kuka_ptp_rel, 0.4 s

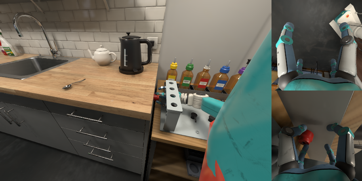R joints -12 17 33 69 113 -54 -64, 365 -525 60, 96 22 -19, 29 -64 72, 68, tips 0 -41 123, 40 0 123, 0 41 123, -42 0 123. L joints 66 59 -59 89 -96 91 -48, 506 315 291, 0 0 -100, 0 -100 0, 126, tips 0 73 123, 73 0 123, 0 -73 123, -73 0 123. Torso joints 561. Base. Head -47 33. Camera 136 -66 416, 57 -61 -54, -73 -68 0

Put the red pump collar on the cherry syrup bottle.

R: PTP_REL {A1 -0.64, A2 -0.41, A3 -0.14, A4 0.66, A5 0.13, A6 -0.75, A7 -0.22}
R: GRIP(68.1)
L: PTP_REL {A1 0.00, A2 0.03, A3 0.01, A4 0.07, A5 0.00, A6 0.00, A7 0.04}
